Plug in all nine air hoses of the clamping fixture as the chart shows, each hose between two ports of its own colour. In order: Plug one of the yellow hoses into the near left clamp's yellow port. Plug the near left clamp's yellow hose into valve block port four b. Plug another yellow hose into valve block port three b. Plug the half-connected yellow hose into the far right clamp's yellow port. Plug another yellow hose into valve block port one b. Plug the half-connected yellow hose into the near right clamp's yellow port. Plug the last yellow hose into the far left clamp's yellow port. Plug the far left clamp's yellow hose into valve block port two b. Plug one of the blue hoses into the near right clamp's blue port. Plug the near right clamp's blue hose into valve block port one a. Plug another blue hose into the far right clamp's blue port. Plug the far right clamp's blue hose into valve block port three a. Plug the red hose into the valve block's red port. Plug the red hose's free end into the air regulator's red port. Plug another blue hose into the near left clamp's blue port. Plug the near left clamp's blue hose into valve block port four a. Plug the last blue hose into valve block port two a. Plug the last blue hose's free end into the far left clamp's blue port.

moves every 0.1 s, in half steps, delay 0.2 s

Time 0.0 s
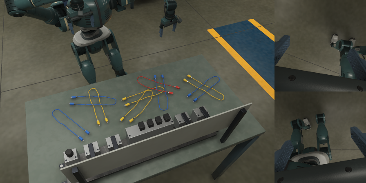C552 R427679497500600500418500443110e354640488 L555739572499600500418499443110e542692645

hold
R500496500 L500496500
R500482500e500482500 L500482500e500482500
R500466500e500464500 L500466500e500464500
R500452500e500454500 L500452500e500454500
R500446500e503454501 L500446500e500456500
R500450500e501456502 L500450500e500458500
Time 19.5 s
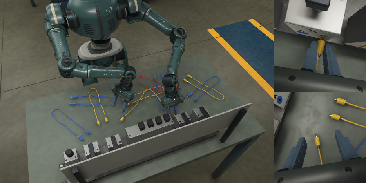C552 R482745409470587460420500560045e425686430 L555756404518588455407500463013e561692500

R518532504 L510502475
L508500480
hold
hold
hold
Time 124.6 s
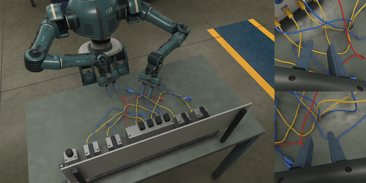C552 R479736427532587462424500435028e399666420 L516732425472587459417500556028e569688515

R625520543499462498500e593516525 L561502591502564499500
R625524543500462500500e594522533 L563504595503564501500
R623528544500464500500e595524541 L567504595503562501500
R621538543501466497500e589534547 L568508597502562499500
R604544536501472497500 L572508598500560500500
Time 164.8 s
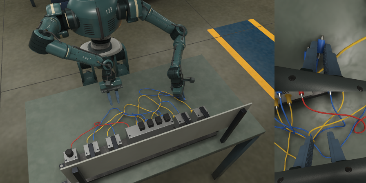C552 R475733409518586452406500465028e404644424 L573765442535593490471500404012e566701521

L494450494499506498500
L494458494
L497482497
hold
hold
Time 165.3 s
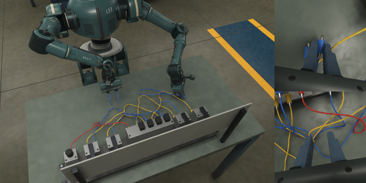C552 R475733409518586452406500465028e404644424 L572758442536593488469500405012e567699521

hold
hold
L473462482499518498500
L442424461499534496500
L420414445496544495500
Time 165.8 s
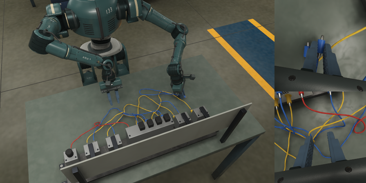C552 R475733409518586452406500465028e404644424 L570756440535593487465500406012e567699521

L409434439495546493500e489490451
L404454432495548493500e484492442
L400464425495550493500
L401476422496550495500
L400486419494548496500
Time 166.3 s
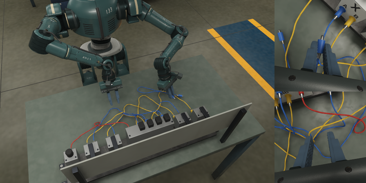C552 R475733409518586452406500465028e404644424 L546739425531590469429500429012e564696508

L403500411494546496500
L413512408494542496500
L440522419495532498500e458502447
L472528438496518499500
L494520464496508501500
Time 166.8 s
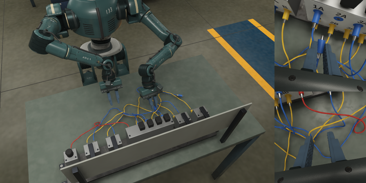C552 R475733409518586452406500465028e404644424 L523740403520587455408501461012e552698491

hold
hold
L501500502
hold
hold
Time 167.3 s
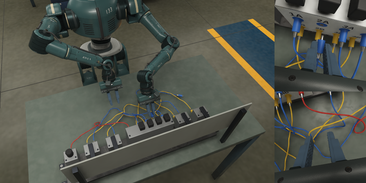C552 R475733409518586452406500465028e404644424 L522742398518586453407500464012e550699489

L508504493504500501500
L516506484505500502500
L517502481
L511500483
L507500485
L505500485
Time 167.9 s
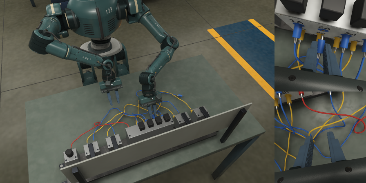C552 R475733409518586452406500465028e404644424 L525743396517588455407500464012e549698487

L505500483
L510500480
L510500475
L512500473497500499500
L512500473
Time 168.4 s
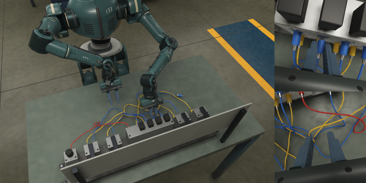C552 R475733409518586452406500465028e404644424 L526743393517588456407500464012e547697485

hold
hold
L509500482
L504500492
L499500503
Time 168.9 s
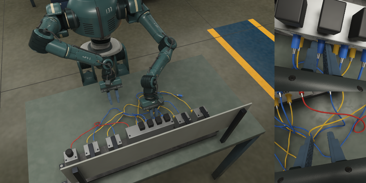C552 R475733409518586452406500465028e404644424 L526743392517589458407500464012e546697484

L498500505
hold
hold
L499500504502500499516
hold
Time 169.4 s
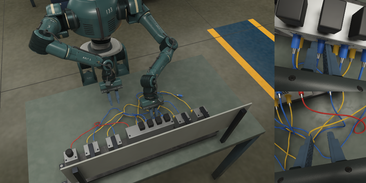C552 R475733409518586452406500465028e404644424 L526743392517588455407500464012e547698485

hold
hold
L501496502
L498476513500496500500
L500452532498490501500
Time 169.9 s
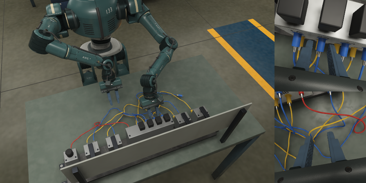C552 R475733409518586452406500465028e404644424 L526743393518588456407500464028e547698486

L516440564498476501500e538482531
L534444592500462500500e548484547
L552462607500452500500e550490559
L562488610500448500500
L571510611500446500500
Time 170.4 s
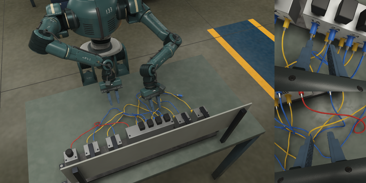C552 R475733409518586452406500465028e404644424 L531731407526587459416500446028e557694495

L572524608500444500500
L574538603499444498500
L573548600501446497500
L570562596502450499500e523504571
L562570586500454500500
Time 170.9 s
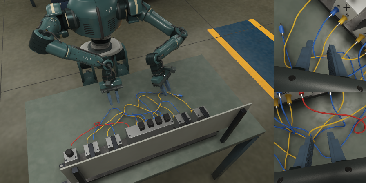C552 R475733409518586452406500465028e404644424 L549736435543587475450499413028e565697513

L548572564499466498500
L530562538499480498500
L512538517502490499500
L504514505
hold
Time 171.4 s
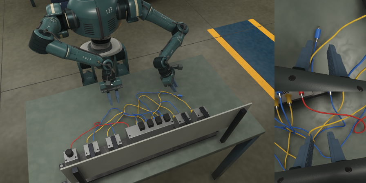C552 R475733409518586452406500465028e404644424 L561752451549587489478500402028e567700524

hold
L508512499500504500494
L516524498
L519530500500506500500
L519530500500506500500
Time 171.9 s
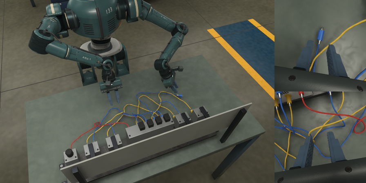C552 R475733409518586452406500465028e404644424 L563755451548587489478500403022e567700525

L518528498
L516526498
L513524495
L512522498
L509520497
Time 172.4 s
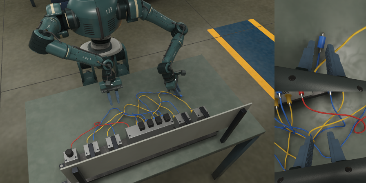C552 R475733409518586452406500465028e404644424 L568762450548587488475500403022e567701526

L508516499
L506510498
L504506499500500500478
hold
hold
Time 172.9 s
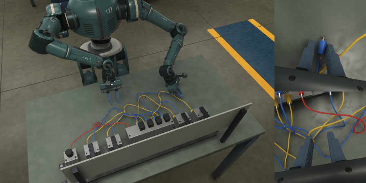C552 R475733409518586452406500465028e404644424 L569766450548587488475500403022e566702526

hold
L501496502500502500500
L502478499500506500500
L503458497500508500500
L502464495
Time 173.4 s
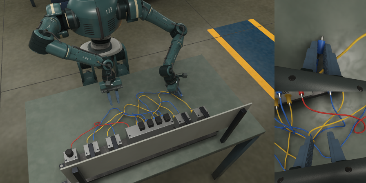C552 R475733409518586452406500465028e404644424 L569765450548587488474500403013e567702526

L500486500500502500500
hold
hold
hold
L508470487500522500500
L517440475500544500500
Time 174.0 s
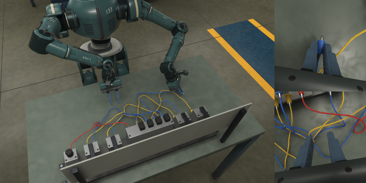C552 R475733409518586452406500465028e404644424 L570760449548587486471500404013e568700527

L529434462500556500500
L535456454500560500500e516460516
L540480444500560500500
L541500441500560500500
L540518437500560500500
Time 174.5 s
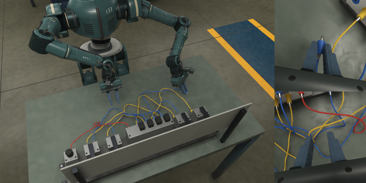C552 R475733409518586452406500465028e404644424 L576748441538587467435500424013e572691531

L538530438500556500500
L530536445500542500500
L521534457500526500500
L510520475500512500500
hold
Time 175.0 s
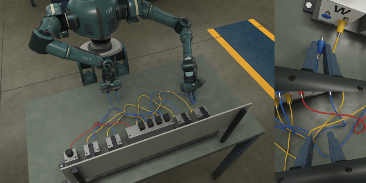C552 R475733409518586452406500465028e404644424 L585754425519586454408499460013e570693524

hold
hold
L507504489502500499500
L514506478
L515504476503500501500
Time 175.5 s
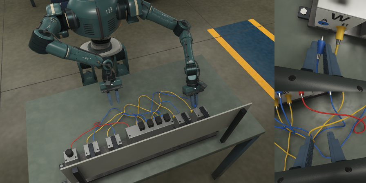C552 R475733409518586452406500465028e404644424 L586755423518586453407499463013e569694522

L510500482
L507498485
L505500485
L507500485
L508500480
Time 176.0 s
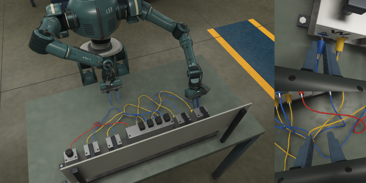C552 R475733409518586452406500465028e404644424 L589756418518587454407500463013e567695516

L509502476
L510502473
L510502475
hold
hold
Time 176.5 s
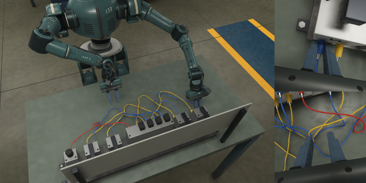C552 R475733409518586452406500465028e404644424 L589756415517588456407500463013e566695512

L507500483
L502500493
L498500505
L496500506
L496500506
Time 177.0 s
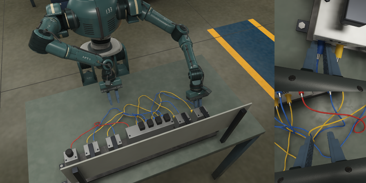C552 R475733409518586452406500465028e404644424 L589756415518587454407500463013e567695514

hold
hold
R485488512500500500540 L496500506500502500515
R471472525500500500540
R456456539500500500540
R450450545500500500532e456456513 L499494504
